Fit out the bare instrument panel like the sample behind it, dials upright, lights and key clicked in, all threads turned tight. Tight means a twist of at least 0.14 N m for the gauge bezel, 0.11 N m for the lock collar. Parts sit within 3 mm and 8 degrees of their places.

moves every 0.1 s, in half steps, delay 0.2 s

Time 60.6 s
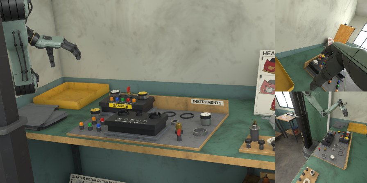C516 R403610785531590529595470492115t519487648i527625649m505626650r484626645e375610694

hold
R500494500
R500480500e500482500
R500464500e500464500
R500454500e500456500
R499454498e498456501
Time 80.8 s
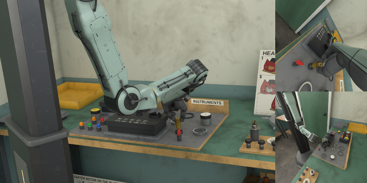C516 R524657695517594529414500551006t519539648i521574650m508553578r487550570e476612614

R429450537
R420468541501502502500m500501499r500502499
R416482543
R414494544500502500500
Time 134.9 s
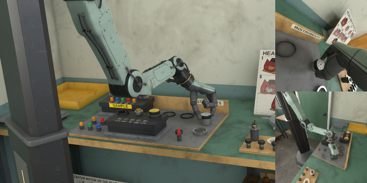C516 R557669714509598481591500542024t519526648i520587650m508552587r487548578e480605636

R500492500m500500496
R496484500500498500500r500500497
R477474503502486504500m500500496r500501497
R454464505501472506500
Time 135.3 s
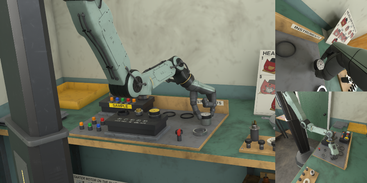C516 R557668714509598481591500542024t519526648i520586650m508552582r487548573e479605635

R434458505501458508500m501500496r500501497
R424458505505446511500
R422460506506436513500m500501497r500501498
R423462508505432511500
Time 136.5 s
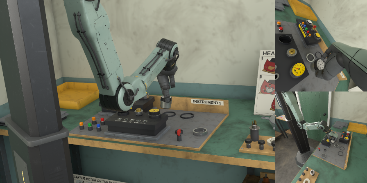C516 R513646718506600501479501598024t519526648i520586650m508554576r486552568e473611623

R426478506506426499500
R424480507508426499500
R420482507508428499500
R418486507507430497500
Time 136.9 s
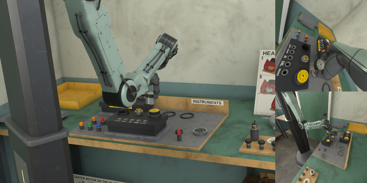C516 R497641720504599510430496571024t519526648i520586650m508554576r486552568e474609628

R414494509507432495500
R413506510506438493500
R429524507506450493500
R451536504505464496500
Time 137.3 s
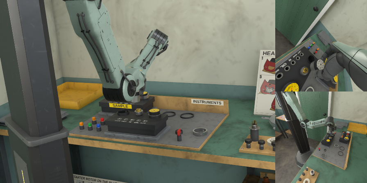C516 R478639722502598517403497526024t519526648i520586650m508554576r486552568e472606636

R474534500502478499500
R493524499500488500500
R502514499
R500508500
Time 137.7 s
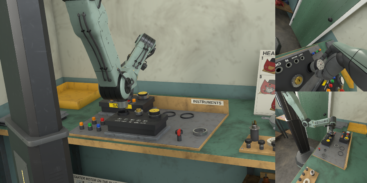C516 R469646723500598520400500501024t519526648i520586650m508554576r486552568e470606638

R500504500
hold
hold
hold
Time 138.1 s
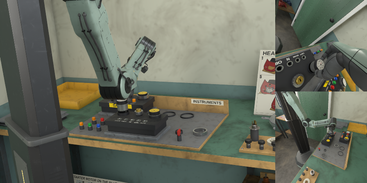C516 R469647723500598520400500501024t519526648i520586650m508554576r486552568e470606638

hold
R500506500
R501514502502498499500
R500522500
R500528500
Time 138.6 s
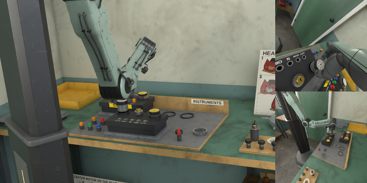C516 R469649723500598521400500500024t519526648i520586650m508554576r486552568e470606637

R500530500
R500526500
R499518498
R499510498
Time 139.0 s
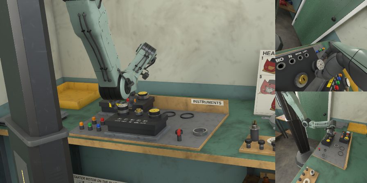C516 R469655723500598521400500500024t519526648i520586650m508554576r486552568e470607637

hold
R500500500
hold
hold
Rt501511498i502489498
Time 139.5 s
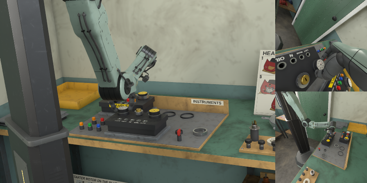C516 R469657723500598521400500500025t520526648i520586650m508554576r486552568e469607636

R500498500t500504500i500496500
Rt500499500i500501500
hold
Rt500499500i500501500
hold
Rt500497500i500503500
hold
Rm500500501r500499501
R500498500m500499507r500498505
R500492500t500499500m500498509r500499506
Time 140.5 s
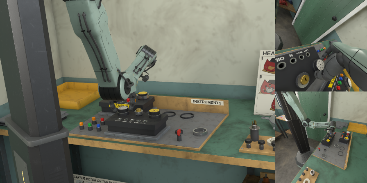C516 R469657723500598521400500500031t519522649i519591650m508554576r486551568e469607637

R502482499t500498500i500501500m500499509r501499507
R509464500500506500500t500495500i500505500m499500506r501499506
R523452503501514502500t500492500i500508500m499501504r500499505
R552468508503528503500i500507500r500499503
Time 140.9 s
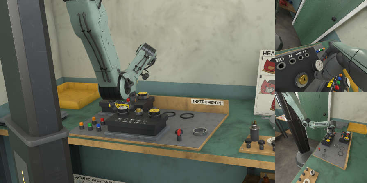C516 R470652724501598521400500502033t519520649i519593650m508552587r487549576e470607637

R579494511508542503500m500500502
R587514510511552506500
R585522511511556506500
R584526512513558505500
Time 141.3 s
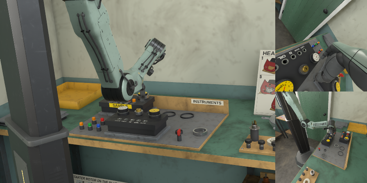C516 R485649726504597525405496531043t519513649i519599650m508552589r487548579e473608632

R581528511514556507500
R572528510514548507500
R565528509511538504500
R551522506507526501500
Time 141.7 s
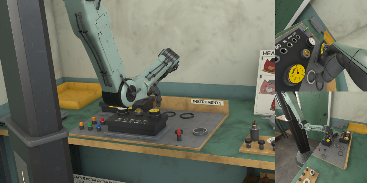C516 R502655729510595531425486565043t519513649i519599650m508552590r487548579e474610625

R535516505506516499500
R521512504504510500500
R512506502
hold
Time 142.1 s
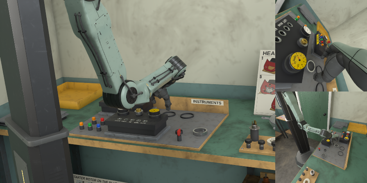C516 R511659730512593533436482574043t519513649i519599650m508552590r487548579e475610623

hold
R501500502
hold
R500500500
hold
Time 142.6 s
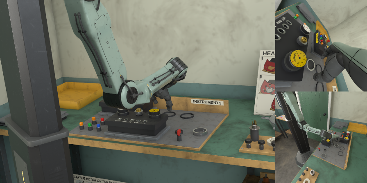C516 R512659730513593533436482575043t519513649i519599650m508552590r487548579e475610624

hold
R498506505495502502500
R494512511489502505500
R492516517484500507500
R490520517477500508500
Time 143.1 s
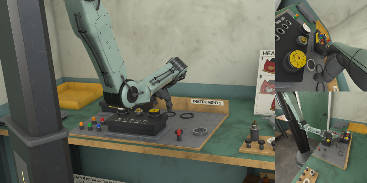C516 R511660731512595530437484576043t519513649i519599650m508552590r487548579e476609626

R493522518474500509500
R493526518473500512500
R494532516474500511500
R495536513477500508500
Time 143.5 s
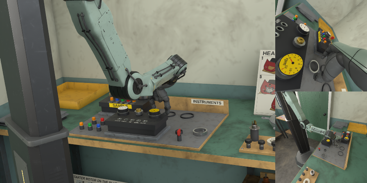C516 R509667735503600508438495578043t519513649i519599650m508552590r487548579e482604637

R498536505486500504500
R501530502496500502500t500503500i500498500
R499520498t500506500i500495500
R500508500
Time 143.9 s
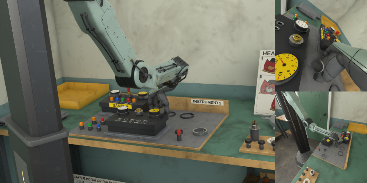C516 R508674735500600499437500578043t519514649i519599650m508552590r487548579e486599645

R500504500t500505500i500495500
R501502502t500504500i500495500
R500502500t501500500i500499500
Rt501507499i501493499m500500498r500500499
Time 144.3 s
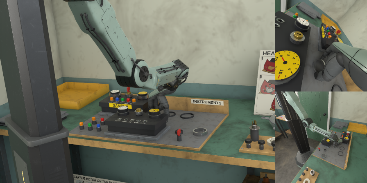C516 R508675736500600500437500578035t519519649i519594650m508552590r487548579e486598645

Rt501514498i502486498m500500496r500500496
Rt501519497i502481497
Rm500500496r500500496
R500492500t501520497i502481497m500500496r500500497
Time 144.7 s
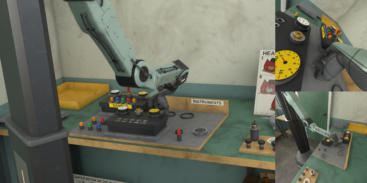C516 R508675735500600500437500578033t520520648i520592650m508552586r487548576e486599645

R500480500m500500496r500500497
R500456496m500500496r500501497
R497434488m500500496r500501497
R495424474
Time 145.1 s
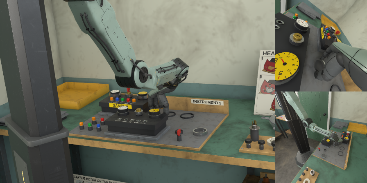C516 R508670735500600500438500578033t520520649i520592650m508552581r487549572e485600643

R494422461m501500497r500501497
R490432443
R485444421498502501500m500501498r500501498
R483460411
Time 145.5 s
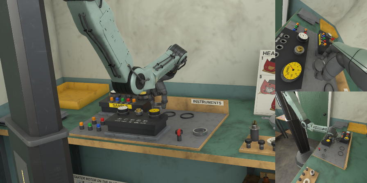C516 R506652725501600501438500578033t520521649i520592650m509552577r487550568e481604635

R482478414m500501499r500501499
R486494432
R492506458
R498510479
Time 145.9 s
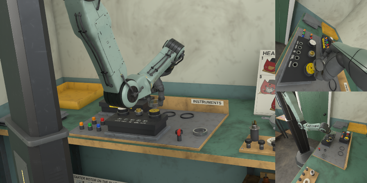C516 R503648709501600501439500579033t520520649i520592650m508554576r487551567e474610622

R499510492
R499506498
hold
hold
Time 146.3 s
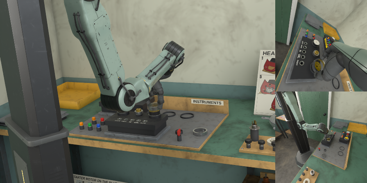C516 R503650706500600500438500579033t520520649i520592650m508554576r487551567e473611620

hold
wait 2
R500506500
R499512498
R499518498
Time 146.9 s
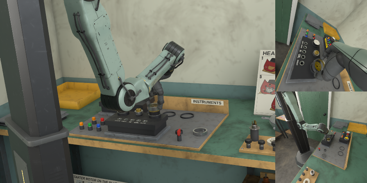C516 R503650706500600500438500579033t520520649i520592650m508554576r487551567e473611620

R500522500
R500522500
R500520500
R500514500
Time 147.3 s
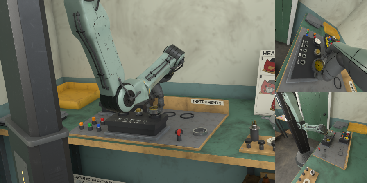C516 R503654706500600500438500579033t520520649i520592650m508554576r487551567e473611620

R500508500
R500504500t500520497
hold
hold
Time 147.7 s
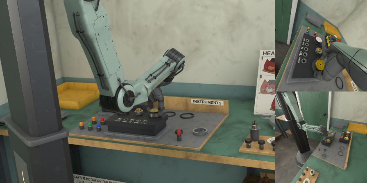C516 R503657706500600500438500579033t520521649i520592650m508554576r487551567e472611619

R500502500500524500500
R500502500500548500500
R500502500500560500500
R500502500500568500500
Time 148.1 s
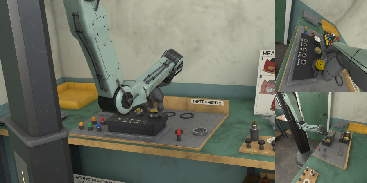C516 R503656706500600500458500591033t519521649i520592650m508554576r487551567e469613616

R500502500502570499500
R501502502502566499500
R500502500502562499500
R502502499501560497500
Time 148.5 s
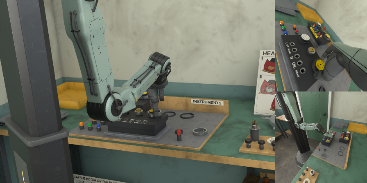C516 R503657706499600500508500600033t519520649i520592650m508554576r487551567e460615606

R503502501499558498500
R500502500500558500500
R500502500502558499500
R502502499501558497500
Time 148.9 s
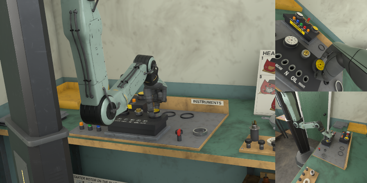C516 R503657706499600500550500587033t519521649i520592650m508554576r487551567e457615601

R502502499499558498500
R502504499500558500500
R502502499500560500500
R500502500500564500500
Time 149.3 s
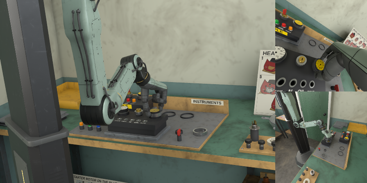C516 R503657706500600500579500562033t519520649i520592650m508554576r487551567e457615603

R500504500498568501500
R502504499497572499500
R500504500497578499500
R500504500498582501500t501517497i501484498
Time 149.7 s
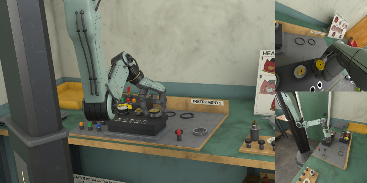C516 R503657706500600501600500507033t519520649i520592650m508554576r487551567e458614614

R502502499498576501500t501507499i501493499
R502502499498562501500t501500500i500501500
R500502500498538501500t500499500
Ri500501500
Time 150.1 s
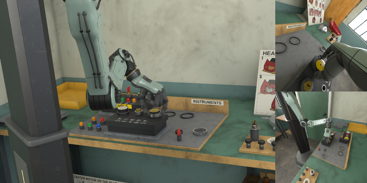C516 R503657706500600501592500460035t519519649i520592650m508554576r487551567e460610629

R500500500498502501500i500501500
Rt500499500i500502500
Rt500494500i500506500m500499503r500499502
Rt501494500m500499507r500499506
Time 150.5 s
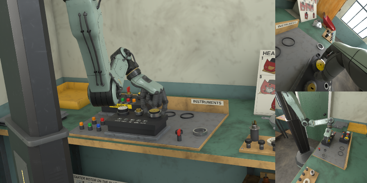C516 R503657706500600500589500455038t519517649i520595650m508554576r487551567e460609632

Rt501496500i500503500m500498509r500497508
R500500500500498500500t501499500m499500507r500498508
R500500500500480500500t500501500m499500506r500499506
R500502500500458500500r500500504
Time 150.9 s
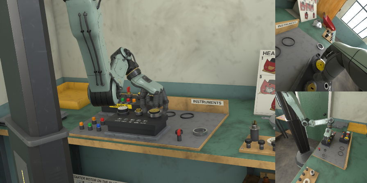C516 R503657706500600500590500457044t520512649i520599650m508552586r487548577e460609632

R501500497500438500500m500500503
R501500497500422500500
R499500498502418499500
R500500500502422499500
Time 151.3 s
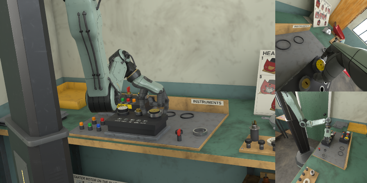C516 R503657706500600499600500498043t519513649i520599650m508552589r487548579e458613619

R502500499502426499500
R501500502503432501500
R500500500503438501500
R502500499502442499500
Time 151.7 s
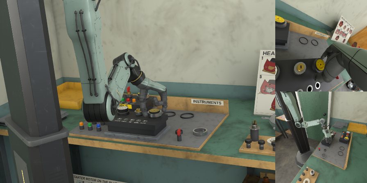C516 R503657706500600499582501557043t519513649i520599650m508552589r487548579e457615605

R502500499502442499500
R501498502503442501500
R500498500501444502500
R500500500500444500500
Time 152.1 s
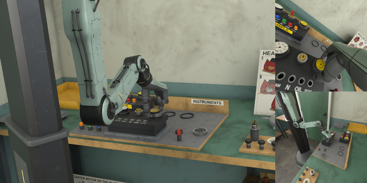C516 R503657706500600500554500584043t519513649i520599650m508552589r487548579e456615601

R500500500500444500500
R502500499500442500500
R502500499500442500500
R501502502500440500500
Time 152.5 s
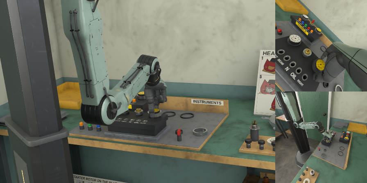C516 R503657706500600500513500599043t519513649i520599650m508552589r487548579e459615604

R501502502498434501500
R502500499498430501500i500499500
R500500500499432503500t500504500i500496500
R500500500499440503500t500505500i500495500
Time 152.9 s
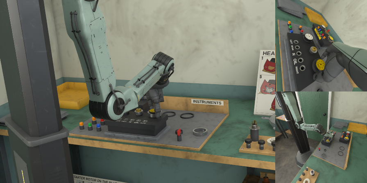C516 R503657706501600500464500593043t519513649i520599650m508552589r487548579e466614613

R502500499500460500500t500505500i500495500
Rt500504500i500495500
R499500498498512501500t500504500i500495500
R499500498498536501500t500499500i500499500
